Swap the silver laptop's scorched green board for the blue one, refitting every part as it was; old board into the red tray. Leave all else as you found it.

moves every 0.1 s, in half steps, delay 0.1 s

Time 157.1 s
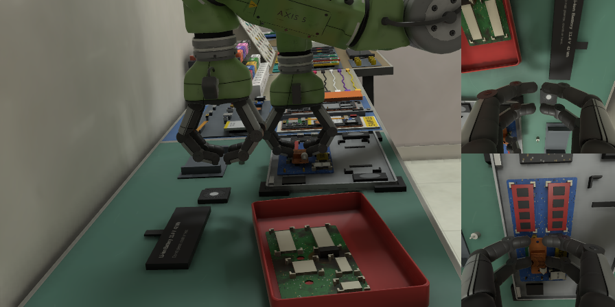C515 R525569497500600500599500489019t519481630i518516630m482519630r482481630e589518538 L493555450500600500401500512009t518514630i518489630m482487630r482513630e569509454

Lt500501500i500498500m500499500r500501500
Lm500501500r500499500
hold
Lt500499500r500499500
Li500501500m500501500
R503492501 Lr500499500
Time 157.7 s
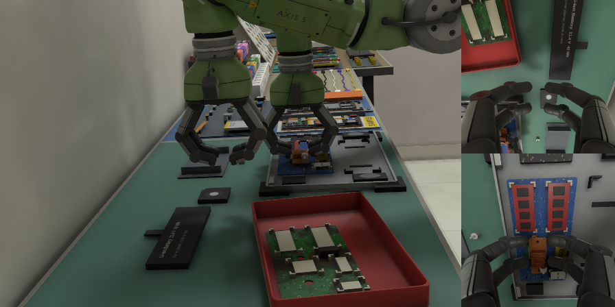C515 R525569497500600500599500489028t519478631i518522631m482522631r482478630e589518538 L493555450500600500401500512017t518516631i518483631m482483630r482517631e569509454

R503480501 L503498503m500501500
R503462501 L508500509r500499500
R502448506 L517502519504500500500
R500444520 L530504535506500499500
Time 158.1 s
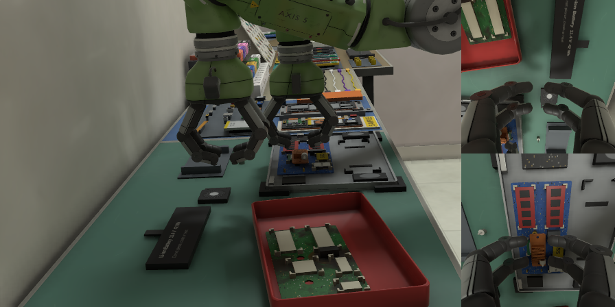C515 R525563497500600500599500489028t519478631i518522631m482522631r482478630e589516537 L494555451500600500401500512016t518516631i518484631m482484630r482516631e569510455

R495450539 L542506552508500499500
R492470567 L553510567513500499500
R488488588 L558510575514500498500
R486498598 L563512580516500497500
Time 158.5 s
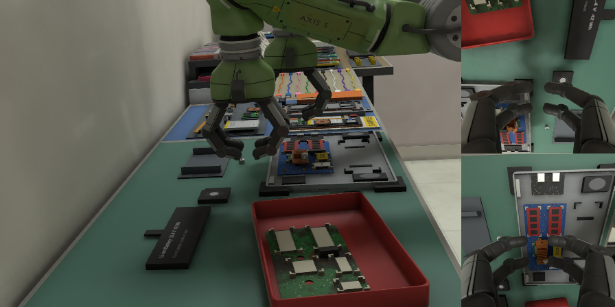C515 R523554508500600500599500489028t519478631i518522631m482522631r482478630e589513540 L504557463500600508401499511015t518516631i518484631m482484630r482516631e577513457

R484498600 L563514580516500497500
R485500602 L564514577516500497500
R485500602 L561512576516502497500
R485500602 L556512569514502498500
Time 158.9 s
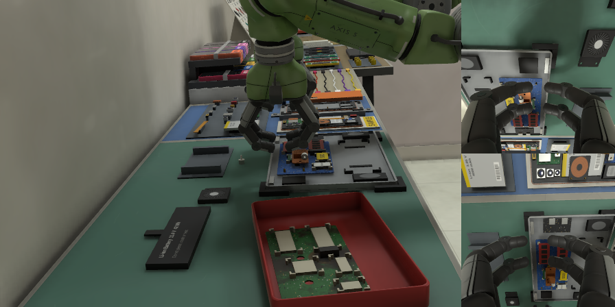C515 R519554530500600499599500489028t519478631i518522631m482522631r482478630e591512547 L517559481502598519401499511015t518516631i518484631m482484630r482516631e588518459

R486500600 L547510558512500497500
R487500591 L534508540510500498500
R489498575 L521504524506500499500
R495498544 L509502511
